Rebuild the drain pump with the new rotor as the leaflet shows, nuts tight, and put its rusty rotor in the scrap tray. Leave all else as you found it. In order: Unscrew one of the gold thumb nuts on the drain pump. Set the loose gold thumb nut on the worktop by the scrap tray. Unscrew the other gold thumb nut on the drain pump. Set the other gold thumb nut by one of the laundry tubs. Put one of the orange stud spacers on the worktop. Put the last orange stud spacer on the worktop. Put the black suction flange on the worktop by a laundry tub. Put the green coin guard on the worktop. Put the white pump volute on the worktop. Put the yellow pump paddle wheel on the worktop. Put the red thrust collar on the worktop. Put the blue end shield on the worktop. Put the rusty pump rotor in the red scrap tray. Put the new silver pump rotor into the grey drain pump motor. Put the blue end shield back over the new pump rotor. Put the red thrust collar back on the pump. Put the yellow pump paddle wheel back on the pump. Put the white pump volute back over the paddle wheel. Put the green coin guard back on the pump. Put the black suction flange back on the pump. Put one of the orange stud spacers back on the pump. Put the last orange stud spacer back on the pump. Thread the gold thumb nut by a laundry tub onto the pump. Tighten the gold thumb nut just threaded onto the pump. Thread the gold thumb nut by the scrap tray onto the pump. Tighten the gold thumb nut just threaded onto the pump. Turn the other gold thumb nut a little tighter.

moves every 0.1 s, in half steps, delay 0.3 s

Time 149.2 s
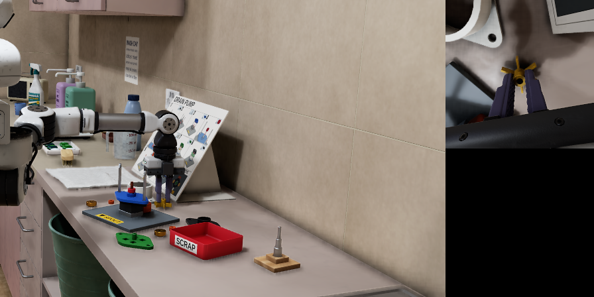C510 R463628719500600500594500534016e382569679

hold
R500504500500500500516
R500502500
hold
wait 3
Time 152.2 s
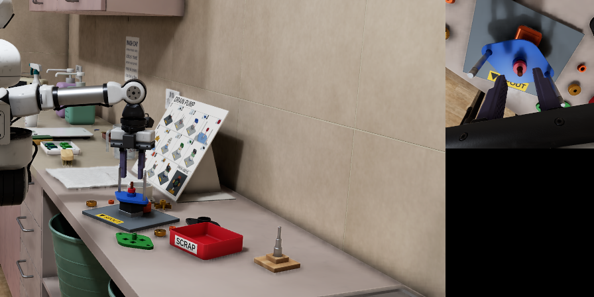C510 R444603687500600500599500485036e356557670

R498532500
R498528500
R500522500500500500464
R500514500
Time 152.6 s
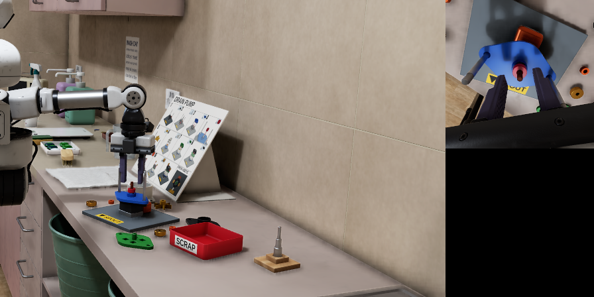C510 R444607687500600500599500485036e356559671

hold
hold
R500500500
hold
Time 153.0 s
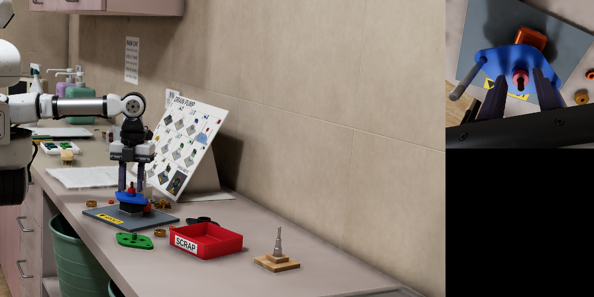C510 R443612687500600500599500485031e355562671

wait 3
R500488500
R500476500
R500464500
R502458500
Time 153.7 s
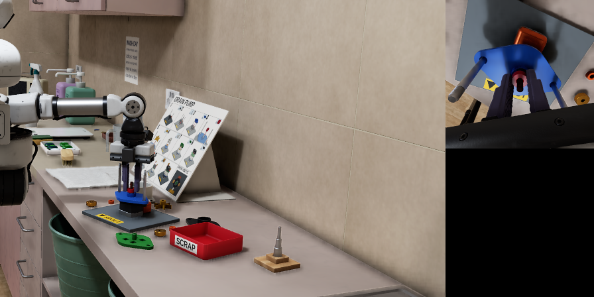C510 R443612687500600500599500485019e355562671

R506462500
R516474506
R538500513
R559524520
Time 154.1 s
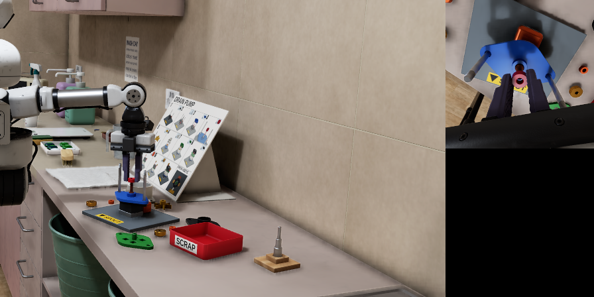C510 R444604687500600500599500485019e356558671

R579542528
R591548533e587528528
R595550532e593532524
R593552532
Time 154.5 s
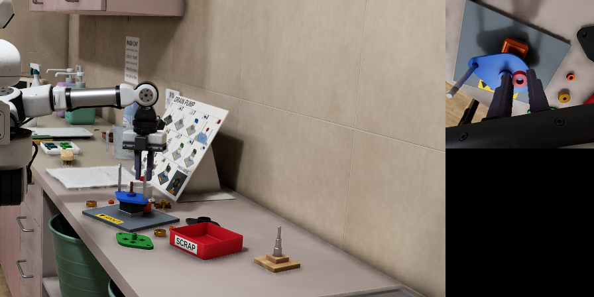C510 R453606690500600499599500485019e364557673

R577558528
R555566521
R530562511
R509554502
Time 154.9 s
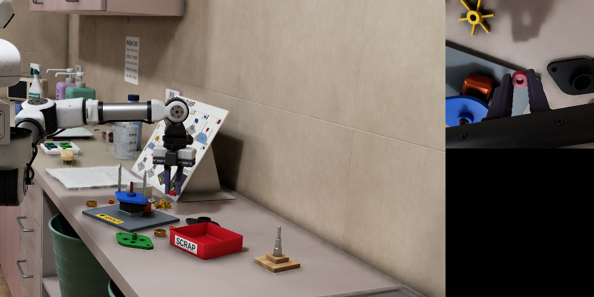C510 R473617697500600499599500485019e384564678

R500538500
R498526500
R500514500
hold
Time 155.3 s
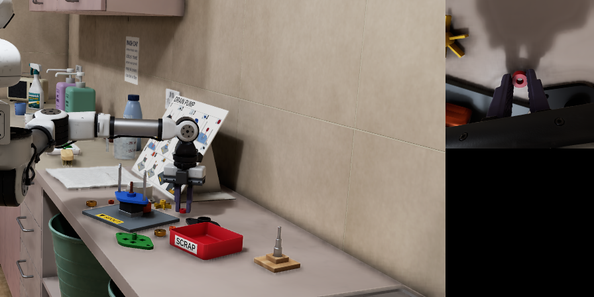C510 R479629699500600500599500485019e391570679

hold
R500504500500500500516
hold
hold
R500502500
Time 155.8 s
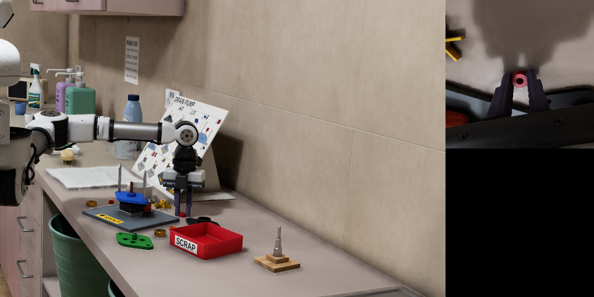C510 R479631699500600500599500485019e391572680

hold
hold
R500482500
R498462500
R500436500
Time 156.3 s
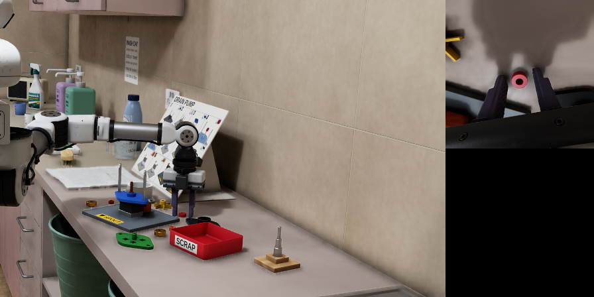C510 R479632699500600500599500485035e391572680

R498418499500498500500
R484416494500488500500
R468428487500476500504
R457450484500470500500
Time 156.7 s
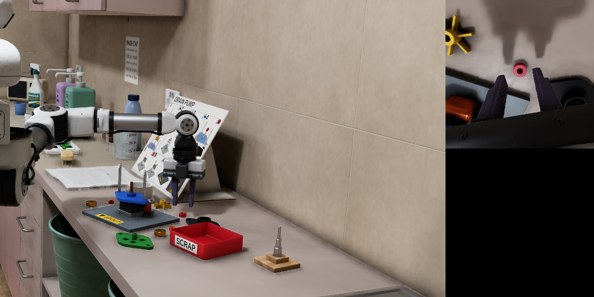C510 R478622699500600500599500485035e391568679

R452472483498466500500
R452484483498466500500
R451486484498466500500
R451486484500464500500e452488489
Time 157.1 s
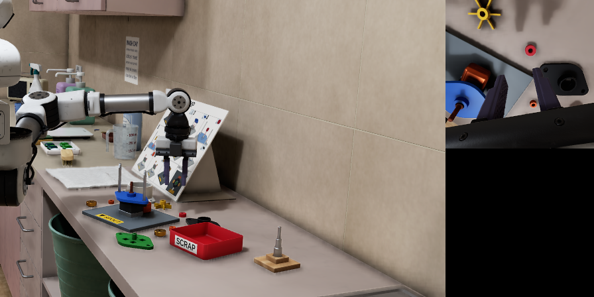C510 R471608697500600500600500503035e385559677

R451486484500464500500
R451486484498466500500
R452486483498466500500
R452490483498466500500
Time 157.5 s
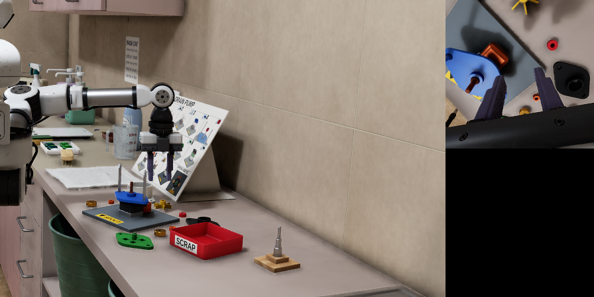C510 R461605693500600500596499530039e374556675

R452498483500466502500
R457518486500468502500
R464538488498474500500
R478544493498486500500
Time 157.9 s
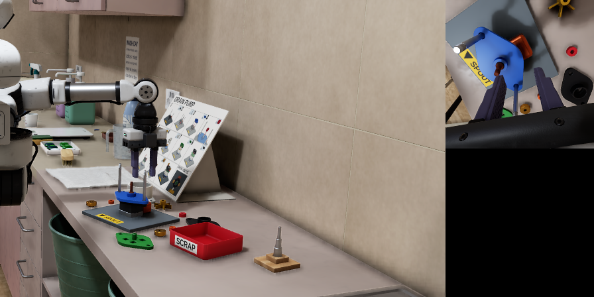C510 R450602689500600500585500553039e364552671

R491536498500496500500
R500518500
R500506500500500500500
R500500500
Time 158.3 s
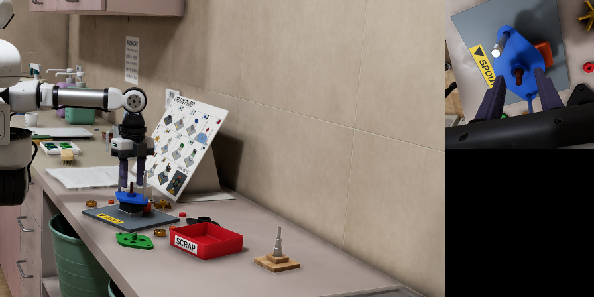C510 R443610687500600500575500566039e356553668

hold
R500500500
R500508500
R500516498
R500518498
